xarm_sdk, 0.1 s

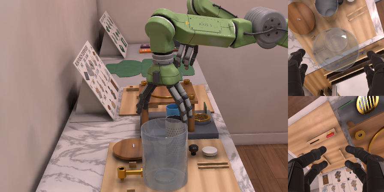R 615 -136 224, 21 -6 -98, 28 96 0, 39, tips 18 -28 146, 18 28 146, -18 27 146, -18 -27 146. L 632 442 242, 0 0 -100, -94 35 0, 126, tips 18 74 146, 18 -74 147, -18 -74 147, -18 74 146. Base. Camera 483 1518 697, 18 -92 -35, -98 -17 -4
right.set_servo_cartesian([614.5, -136.0, 223.8, 179.9, 12.6, 163.8])
right.set_gripper_position(266)
right.move_thumb(18.1, -27.5, 146.4)
right.move_index(18.4, 27.9, 146.3)
right.move_middle(-18.4, 27.4, 146.3)
right.move_ring(-18.4, -27.4, 146.4)
left.set_servo_cartesian([632.0, 442.0, 241.7, -179.8, -0.1, -110.4])
left.set_gripper_position(850)
left.move_thumb(18.3, 74.0, 146.2)
left.move_index(18.4, -74.1, 146.8)
left.move_middle(-18.4, -73.9, 146.8)
left.move_ring(-18.4, 73.8, 146.5)
base.move(0.0, 0.0, 0.0)

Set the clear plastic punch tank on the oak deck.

right.set_servo_cartesian([621.2, -150.1, 227.2, 180.2, 14.5, 187.4])
right.move_thumb(18.0, -27.9, 146.2)
right.move_index(18.4, 27.8, 146.3)
right.move_middle(-18.4, 27.3, 146.2)
right.move_ring(-18.4, -27.0, 146.2)
left.set_servo_cartesian([632.1, 442.3, 241.4, -179.8, -0.1, -110.5])
left.move_thumb(18.3, 73.1, 146.7)
left.move_index(18.4, -74.0, 147.0)
base.move(-0.1, 0.1, 0.0)
